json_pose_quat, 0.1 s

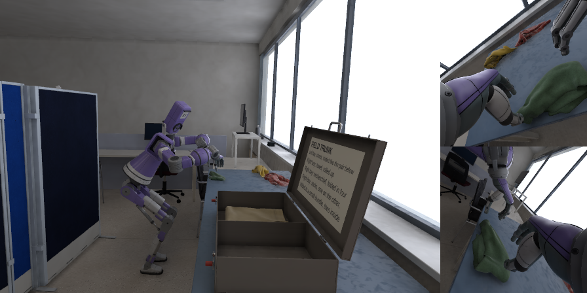R 519 -160 104, 12 33 -94, 32 88 35, 45, tips 15 17 124, 21 77 125, 4 77 125, -13 77 122. L 478 18 85, 0 0 -100, -99 -16 0, 48, tips 15 -15 124, 21 -78 125, 4 -78 126, -13 -79 122. Base. Camera 487 -2355 543, 2 99 -12, 100 -2 3
{"right": {"position": [0.519, -0.160, 0.104], "rotation": [0.032, 0.169, 0.970, 0.174], "gripper": 0.045, "thumb": [0.015, 0.017, 0.124], "index": [0.021, 0.077, 0.125], "middle": [0.004, 0.077, 0.125], "ring": [-0.013, 0.077, 0.122]}, "left": {"position": [0.478, 0.018, 0.085], "rotation": [0.000, -0.762, 0.648, 0.001], "gripper": 0.048, "thumb": [0.015, -0.015, 0.124], "index": [0.021, -0.078, 0.125], "middle": [0.004, -0.078, 0.126], "ring": [-0.013, -0.079, 0.122]}, "base": [0.000, 0.000, 0.000]}

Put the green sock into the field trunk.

{"right": {"position": [0.518, -0.168, 0.112], "rotation": [0.030, 0.199, 0.967, 0.155]}, "left": {"position": [0.481, 0.016, 0.093], "rotation": [0.000, -0.718, 0.696, 0.001], "gripper": 0.072, "thumb": [0.015, -0.002, 0.124], "index": [0.021, -0.091, 0.125], "middle": [0.004, -0.091, 0.126], "ring": [-0.013, -0.091, 0.122]}}
